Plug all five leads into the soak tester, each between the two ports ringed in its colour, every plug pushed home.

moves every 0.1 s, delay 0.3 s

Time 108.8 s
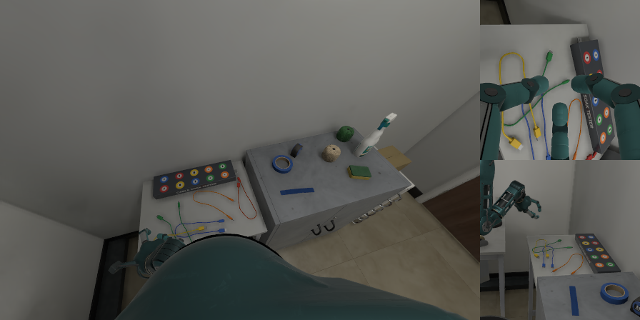C552 R418661288452564560548462579029t500477652i520512653m480511653e505647237

B510500494
B510500494
B509500495
B509500495
B508500495
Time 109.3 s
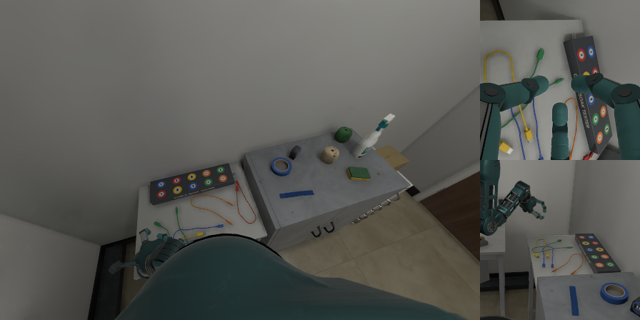C552 R418661288452564560548462579029t500477652i520512653m480511653e504647237

B507500495
B507500496
B506500497
B505500497
B504500498
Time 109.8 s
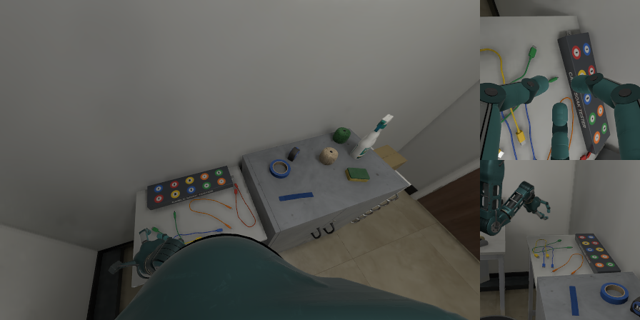C552 R418661288452564560548462579029t500477652i520511653m480511653e504647237

B504500498
hold
B502500499
hold
hold
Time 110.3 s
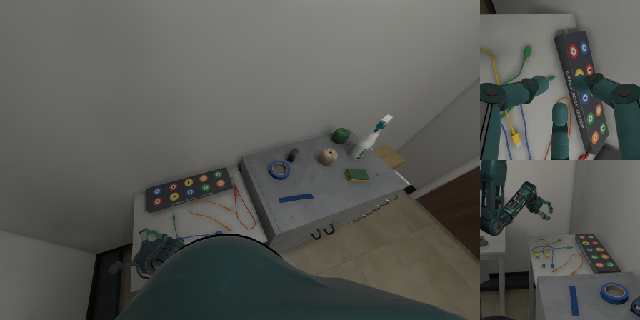C552 R418661288452564560548462579029t500477652i520512653m480511653e504647237

hold
hold
hold
hold
hold
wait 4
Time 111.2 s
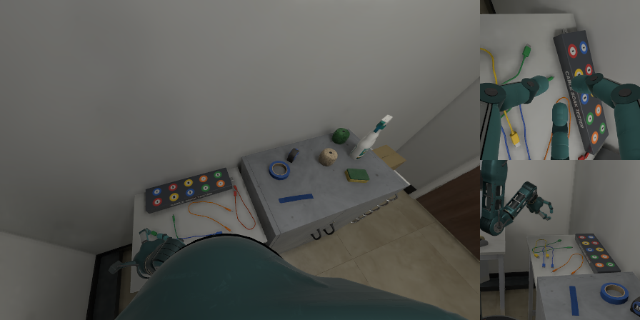C552 R418661288452564560548462579029t500477652i520512653m480511653e504647237

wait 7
R500503500502496498500t500501500i498499499m502499499
R501507499504492497500t500505498i493496497m507496497
R501510499505489496500t500501500i498499499m502499499
R502512498506486494500t500505498i494496497m506496497
R502513498507484494500t500499502i503502502m497502502
R502514499507484494500t500501500i499499500m501499500
R501514499507484494500t500497501i504502502m496502502
